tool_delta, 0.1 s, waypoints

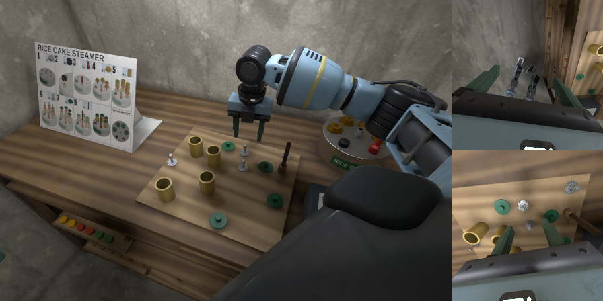R 64 423 489, 0 100 0, 97 0 -25, 58. L -292 245 43, 0 100 0, 61 0 79, 110. Base. Head -36 45. Camera 536, 0 71 71, 100 0 0

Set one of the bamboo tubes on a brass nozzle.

R469435515500501500500 L500500500500500501500 B500500500 E504499
